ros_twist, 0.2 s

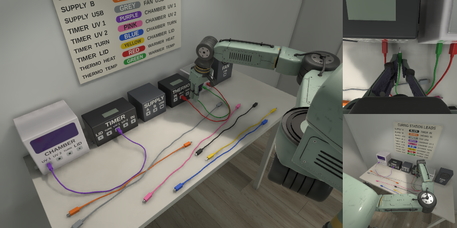R 759 -215 55, 21 0 -98, 2 -100 0, 9. Base. Camera 156 394 647, 61 -48 -63, -63 -77 -3

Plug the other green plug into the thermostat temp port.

twist: {linear: {x: 0.051, y: 0.003, z: 0.004}, angular: {x: 0.01, y: -0.05, z: -0.01}}
gripper: {position: 0.000}
cmd_vel: {linear: {x: 0.000, y: 0.000}, angular: {z: 0.00}}
